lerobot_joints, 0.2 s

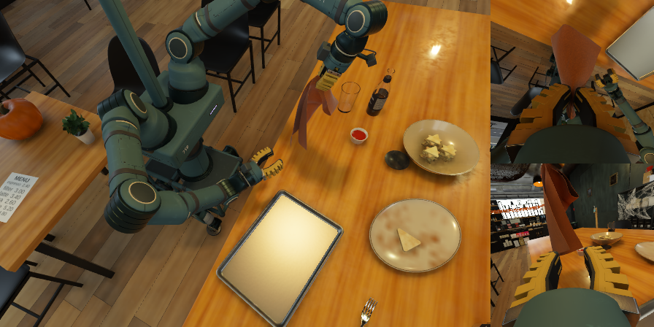R joints 41 64 26 122 95 58 -15, 511 -54 185, 52 84 14, 85 -53 0, 36. L joints 10 48 41 64 147 -102 46, 590 120 394, -33 -9 -94, 26 -97 0, 6. Torso joints 117. Camera 699 -503 941, -30 44 -85, 90 44 -9
{"right_j1.pos": 41.3, "right_j2.pos": 63.7, "right_j3.pos": 26.0, "right_j4.pos": 121.8, "right_j5.pos": 95.0, "right_j6.pos": 58.2, "right_j7.pos": -15.4, "right_grip.pos": 41, "left_j1.pos": 9.9, "left_j2.pos": 47.7, "left_j3.pos": 41.4, "left_j4.pos": 64.0, "left_j5.pos": 146.7, "left_j6.pos": -102.1, "left_j7.pos": 45.7, "left_grip.pos": 7, "t1.pos": 116.7}

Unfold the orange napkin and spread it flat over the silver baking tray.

{"right_j1.pos": 41.3, "right_j2.pos": 63.7, "right_j3.pos": 26.0, "right_j4.pos": 121.8, "right_j5.pos": 95.0, "right_j6.pos": 58.2, "right_j7.pos": -15.3, "right_grip.pos": 40, "left_j1.pos": 9.8, "left_j2.pos": 47.7, "left_j3.pos": 41.4, "left_j4.pos": 63.9, "left_j5.pos": 146.7, "left_j6.pos": -102.2, "left_j7.pos": 45.7, "left_grip.pos": 8, "t1.pos": 116.7}
